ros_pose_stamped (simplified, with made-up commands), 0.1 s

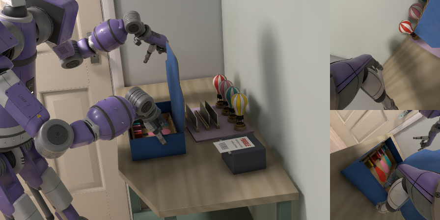R 431 125 74, 38 17 -91, -41 91 0, 27, tips 15 16 125, 15 74 126, 6 44 75, -10 40 66. L 291 603 199, -20 37 -91, -88 -48 0, 72, tips 15 12 123, 15 -106 124, 6 -44 75, -10 -40 66. Base. Camera 928 -1326 815, -29 88 -39, 96 28 -9
right_pose: {position: {x: 0.4310, y: 0.1249, z: 0.0737}, orientation: {x: -0.204, y: 0.955, z: 0.046, w: 0.209}}
right_gripper: {position: 0.0275}
right_thumb: {thumb_x: 0.0153, thumb_y: 0.0163, thumb_z: 0.1247}
right_index: {index_x: 0.0155, index_y: 0.0738, index_z: 0.1255}
right_middle: {middle_x: 0.0060, middle_y: 0.0438, middle_z: 0.0745}
right_ring: {ring_x: -0.0100, ring_y: 0.0403, ring_z: 0.0660}
left_pose: {position: {x: 0.2914, y: 0.6027, z: 0.1985}, orientation: {x: -0.840, y: 0.497, z: 0.186, w: 0.111}}
left_gripper: {position: 0.0719}
left_thumb: {thumb_x: 0.0151, thumb_y: 0.0123, thumb_z: 0.1230}
left_index: {index_x: 0.0153, index_y: -0.1056, index_z: 0.1237}
left_middle: {middle_x: 0.0060, middle_y: -0.0438, middle_z: 0.0746}
left_ring: {ring_x: -0.0100, ring_y: -0.0400, ring_z: 0.0664}
base: {forward: 0.0000, left: 0.0000, turn_left: 0.000}

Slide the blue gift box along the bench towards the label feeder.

right_pose: {position: {x: 0.4309, y: 0.1249, z: 0.0689}, orientation: {x: -0.204, y: 0.955, z: 0.046, w: 0.210}}
right_gripper: {position: 0.0198}
right_thumb: {thumb_x: 0.0152, thumb_y: 0.0209, thumb_z: 0.1242}
right_index: {index_x: 0.0155, index_y: 0.0697, index_z: 0.1250}
right_middle: {middle_x: 0.0058, middle_y: 0.0433, middle_z: 0.0751}
right_ring: {ring_x: -0.0101, ring_y: 0.0399, ring_z: 0.0665}
left_gripper: {position: 0.0717}
left_thumb: {thumb_x: 0.0150, thumb_y: 0.0120, thumb_z: 0.1231}
left_index: {index_x: 0.0156, index_y: -0.1056, index_z: 0.1242}
left_middle: {middle_x: 0.0058, middle_y: -0.0432, middle_z: 0.0751}
left_ring: {ring_x: -0.0101, ring_y: -0.0397, ring_z: 0.0659}
base: {forward: -0.0001, left: -0.0003, turn_left: 0.000}
